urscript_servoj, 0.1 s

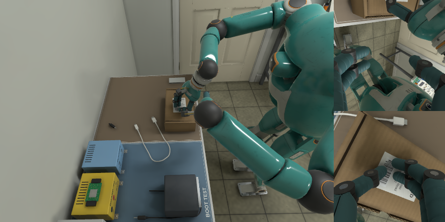R joints 90 24 -68 88 -130 91 -42, 549 36 86, 44 -4 -90, 47 -84 27, 7, tips 0 -12 145, 12 11 146, -12 12 147. L joints 63 64 -32 100 -64 82 -46, 450 147 190, -15 -68 -71, 3 -73 69, 59, tips 0 39 145, 12 -38 147, -12 -38 146. Torso joints 453. Base. Camera 573 642 763, 4 -65 -76, -100 0 -5
servoj([1.5758, 0.4176, -1.1872, 1.5348, -2.2623, 1.5842, -0.7322]) # right
rq_move(241) # right
set_thumb([0.000, -0.012, 0.145]) # right
set_index([0.012, 0.011, 0.146]) # right
set_middle([-0.012, 0.012, 0.147]) # right
servoj([1.0909, 1.1191, -0.5511, 1.7531, -1.1161, 1.4343, -0.8089]) # left
rq_move(135) # left
set_thumb([0.000, 0.039, 0.145]) # left
set_index([0.012, -0.038, 0.147]) # left
set_middle([-0.012, -0.038, 0.146]) # left
set_torso([0.453])
set_base([0.000, 0.000, 0.0000])

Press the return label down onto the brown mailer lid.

servoj([1.5958, 0.4175, -1.1779, 1.5021, -2.2463, 1.5785, -0.7593]) # right
rq_move(237) # right
set_thumb([0.000, -0.014, 0.146]) # right
set_index([0.012, 0.012, 0.146]) # right
servoj([1.0920, 1.1205, -0.5496, 1.7542, -1.1151, 1.4346, -0.8083]) # left
rq_move(134) # left
set_thumb([0.000, 0.039, 0.146]) # left
